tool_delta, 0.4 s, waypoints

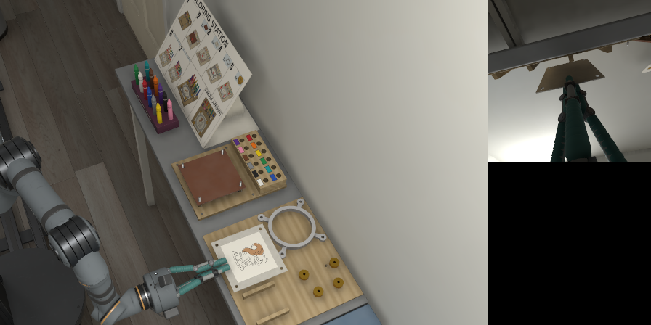R 1 1377 680, 91 1 42, -37 50 79, 7. Base. Camera 2295, 3 81 59, 100 -4 0

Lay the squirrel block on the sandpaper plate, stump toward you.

R415628510499498500493
